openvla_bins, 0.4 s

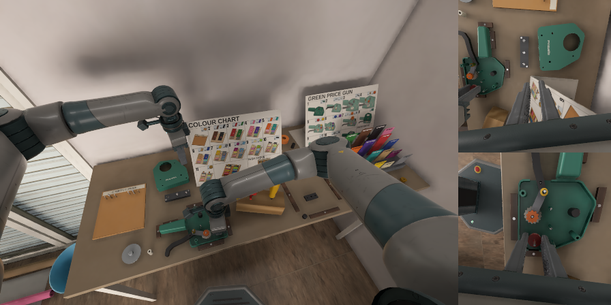R -42 287 725, 0 65 76, -17 -75 64, 27. L -179 25 731, 0 66 76, -44 -68 59, 18. Base. Camera 769, 0 -65 -76

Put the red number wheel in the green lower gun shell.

128 133 134 128 128 128 1 128 128 128 128 128 128 35 128 128 128
